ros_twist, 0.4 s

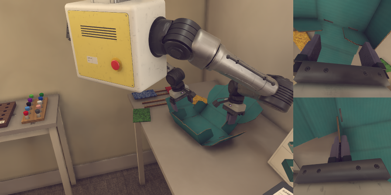R 412 -300 883, -14 8 -99, 51 86 0, 2. L 431 -32 900, 22 -13 -97, -85 47 -25, 90. Base. Camera -692 -619 1565, 72 53 -44, 57 -82 -6

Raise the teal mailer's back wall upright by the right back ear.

right_twist: {linear: {x: -0.034, y: 0.020, z: 0.000}, angular: {x: -0.24, y: -0.43, z: 0.02}}
right_gripper: {position: 0.000}
left_twist: {linear: {x: 0.000, y: 0.000, z: 0.000}, angular: {x: 0.00, y: 0.00, z: 0.00}}
left_gripper: {position: 0.090}
cmd_vel: {linear: {x: 0.000, y: 0.000}, angular: {z: 0.000}}
